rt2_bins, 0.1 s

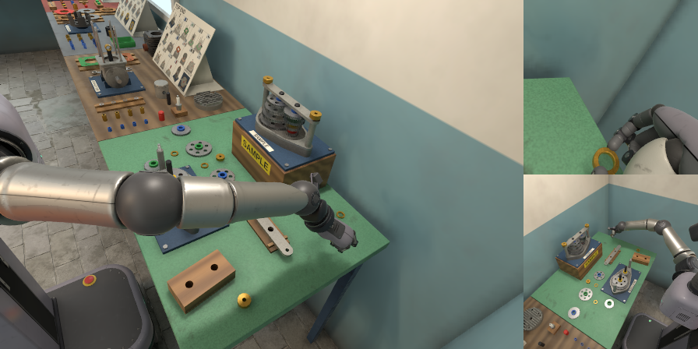R 652 -427 56, 29 18 -94, 50 -87 -1, 11, tips 14 22 91, 15 54 92, 5 37 56, -9 35 50. Base. Camera 216 -650 636, 47 58 -67, 83 -55 10

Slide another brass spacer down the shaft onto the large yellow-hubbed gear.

0 125 132 131 128 128 128 230 128 128 128 128 128 128 128 128 128 128 128 128 128 128 128
